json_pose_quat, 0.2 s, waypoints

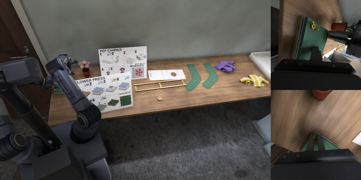R 613 -182 62, 0 0 -100, -94 -35 0, 12. L 575 -86 57, -5 -75 -65, -4 -65 76, 0. Base. Camera -431 -160 1172, 50 -34 -79, -46 -88 9
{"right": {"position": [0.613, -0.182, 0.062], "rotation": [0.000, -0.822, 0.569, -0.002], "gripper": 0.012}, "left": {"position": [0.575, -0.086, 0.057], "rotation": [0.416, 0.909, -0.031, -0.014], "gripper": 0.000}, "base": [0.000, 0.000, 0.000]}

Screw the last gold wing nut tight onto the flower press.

{"right": {"position": [0.612, -0.181, 0.060], "rotation": [-0.001, -0.660, 0.751, -0.002], "gripper": 0.000}, "left": {"position": [0.575, -0.086, 0.056], "rotation": [0.414, 0.910, -0.030, -0.015]}}
